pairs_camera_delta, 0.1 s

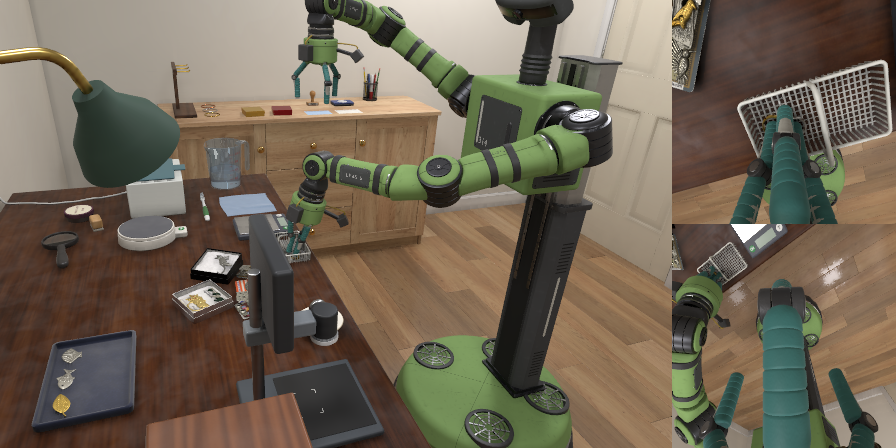R -42 -318 1253, -4 90 43, -32 -42 85, 102. L -104 63 1230, -29 86 42, -46 -51 73, 11. Camera 612, 4 -90 -43

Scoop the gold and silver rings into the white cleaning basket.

R: position x=+0 y=+0 z=+0 grip=+1 | L: position x=+1 y=-2 z=-1 rotation rx=+0.0 ry=-0.1 rz=+0.0 grip=+9
